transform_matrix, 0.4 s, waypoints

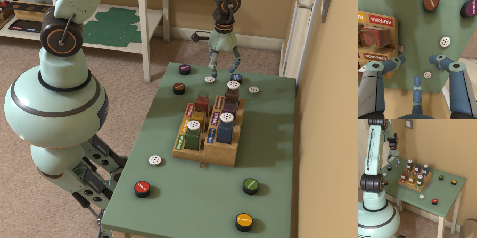R 459 72 134, -1 0 -100, 55 83 -1, 57, tips 0 -37 146, 31 18 147, -31 18 147. Base. Camera 318 -1093 954, 0 74 -67, 100 0 0
matrix: -0.833 0.553 -0.008 0.459 0.553 0.833 -0.004 0.072 0.004 -0.008 -1.000 0.134; gripper: 0.057; thumb: 0.000 -0.037 0.146; index: 0.031 0.018 0.147; middle: -0.031 0.018 0.147
base: 0.000 0.000 0.000

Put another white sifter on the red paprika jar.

matrix: -0.771 0.637 -0.005 0.437 0.637 0.771 0.001 0.174 0.005 -0.003 -1.000 0.053; index: 0.032 0.018 0.147; middle: -0.032 0.018 0.147
